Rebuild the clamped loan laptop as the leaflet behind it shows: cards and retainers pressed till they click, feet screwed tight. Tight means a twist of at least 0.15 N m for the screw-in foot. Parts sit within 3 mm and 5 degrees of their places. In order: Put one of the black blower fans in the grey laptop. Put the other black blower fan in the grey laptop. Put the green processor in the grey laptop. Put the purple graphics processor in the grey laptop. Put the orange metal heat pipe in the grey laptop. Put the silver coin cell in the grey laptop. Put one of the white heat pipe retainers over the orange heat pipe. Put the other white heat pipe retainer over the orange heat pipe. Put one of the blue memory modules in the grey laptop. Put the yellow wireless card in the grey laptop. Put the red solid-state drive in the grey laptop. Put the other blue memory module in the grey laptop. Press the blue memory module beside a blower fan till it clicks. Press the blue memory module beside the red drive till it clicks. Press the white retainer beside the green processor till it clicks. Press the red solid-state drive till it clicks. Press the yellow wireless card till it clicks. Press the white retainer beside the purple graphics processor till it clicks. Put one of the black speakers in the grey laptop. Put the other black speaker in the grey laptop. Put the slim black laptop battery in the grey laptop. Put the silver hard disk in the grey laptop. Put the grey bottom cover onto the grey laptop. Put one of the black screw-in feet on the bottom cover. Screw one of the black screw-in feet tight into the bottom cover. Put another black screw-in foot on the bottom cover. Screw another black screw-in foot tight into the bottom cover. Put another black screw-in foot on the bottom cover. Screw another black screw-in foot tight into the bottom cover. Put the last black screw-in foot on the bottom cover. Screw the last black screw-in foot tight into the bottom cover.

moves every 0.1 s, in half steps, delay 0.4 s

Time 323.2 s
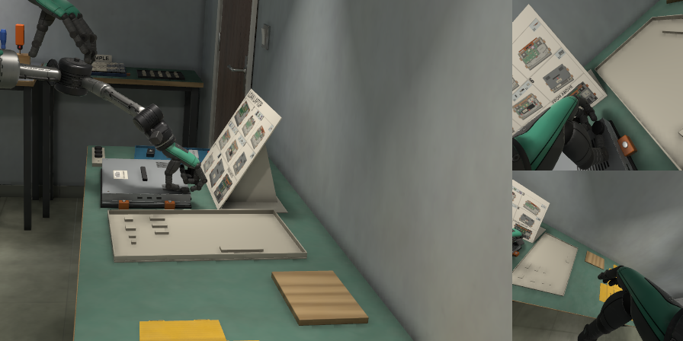C516 R407554624501600500600499493096t515488623i521606624m504606625r487607622l472604602e315528576 L465655725500600500401500484015t517474606i518432608m506457574r490459564l478460558e378593776

L497498497501396502500t501497500i500503500
L495502496501414502500t501495500i500508500
L495502496499436502500i500505500
L496502499500468500500t500501500i500505500
L498500499500496500500t501499499i501503498m500500499l500500499
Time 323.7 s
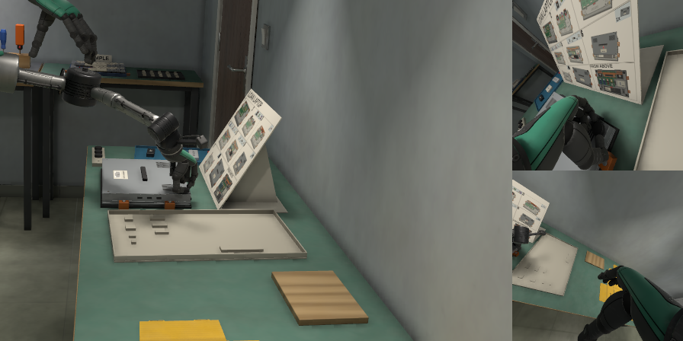C516 R407554624501600500600499493096t515488623i521606624m504606625r487607622l472604602e315528576 L465654725501600500471500404015t517474606i518432608m506457574r490460566l479461560e389596751

L500502500502522501500t501494497i501507496m500500497r500500497l500500498
L500502500500544500500t501490496i502509495l501500497e496498567
L499500502500574500500t500494498i501506497m500500497r500500497
L501500504500596500500t500493497i501508496m500500497r500500497l501499497
L501500502500606500500t500492497i502509496m500500497r500500497e470486614
